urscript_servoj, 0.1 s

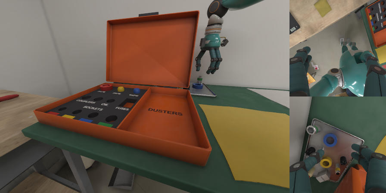R joints 78 112 -82 87 109 -80 -155, 336 -615 1008, -1 0 -100, -84 54 1, 67, tips 0 -43 145, 12 41 146, -12 41 147. L joints -5 147 57 84 -32 113 -47, 290 233 1352, 0 0 -100, 0 -100 0, 126, tips 0 75 145, 12 -74 147, -12 -74 147. Torso joints 480. Base. Head -43 23. Camera 176 -63 1070, 67 -63 -39, -68 -73 0
servoj([1.3644, 1.9514, -1.4264, 1.5255, 1.9094, -1.4025, -2.7057]) # right
rq_move(120) # right
set_thumb([0.000, -0.043, 0.145]) # right
set_index([0.012, 0.041, 0.146]) # right
set_middle([-0.012, 0.041, 0.147]) # right
servoj([-0.0858, 2.5573, 0.9864, 1.4733, -0.5617, 1.9740, -0.8251]) # left
rq_move(0) # left
set_thumb([0.000, 0.075, 0.145]) # left
set_index([0.012, -0.074, 0.147]) # left
set_middle([-0.012, -0.074, 0.147]) # left
set_torso([0.480])
set_base([0.000, 0.000, 0.0000])
set_head([-0.7496, 0.4000])

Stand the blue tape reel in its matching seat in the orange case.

servoj([1.3258, 1.8743, -1.4496, 1.4104, 1.9110, -1.3524, -2.7615]) # right
rq_move(119) # right
set_index([0.012, 0.042, 0.147]) # right
set_middle([-0.012, 0.042, 0.147]) # right
set_base([0.000, 0.000, 0.0002])
